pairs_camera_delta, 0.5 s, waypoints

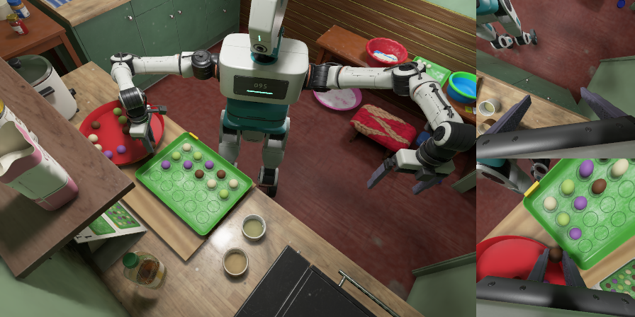R -347 -53 1055, -4 53 85, 0 85 -53, 33. L 478 88 815, -3 53 85, 99 12 -4, 128. Base. Camera 989, 4 -53 -85

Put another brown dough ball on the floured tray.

R: position x=+87 y=+82 z=-25 rotation rx=-0.2 ry=+0.3 rz=+0.0 grip=-1 | L: position x=+0 y=+0 z=+0 rotation rx=+0.0 ry=-0.1 rz=+0.0 | base forward=+0 left=+0 turn_left=+0.0
